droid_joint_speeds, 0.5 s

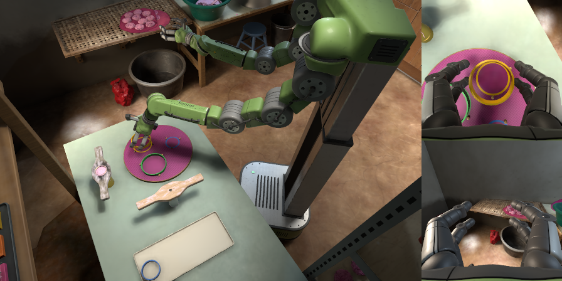R joints 12 -7 45 59 103 24 -26, 707 -412 281, 86 -52 0, -52 -86 0, 69, tips 18 -43 147, 18 43 146, -18 42 146, -18 -42 146. L joints -7 25 21 47 150 75 -93, 723 159 71, 49 8 -87, 17 -99 0, 79, tips 18 48 147, 18 -48 146, -18 -49 147, -18 50 147. Torso joints 775. Base. Camera 264 848 1071, 10 -59 -80, -98 -17 0

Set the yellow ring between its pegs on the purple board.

[0.00, 0.00, 0.00, 0.00, 0.00, 0.00, 0.00, 0.44, 0.000, 0.000, 0.000, 0.000, 0.000, 0.000, 0.000, 0.000, 0.000, 0.000, 0.000, 0.000, -0.01, 0.11, -0.15, -0.13, 0.05, -0.21, 0.11, 0.37, 0.000, 0.000, 0.000, 0.000, 0.000, 0.000, 0.000, 0.002, -0.002, 0.000, -0.004, -0.002, 0.000, 0.000, 0.000, 0.000]
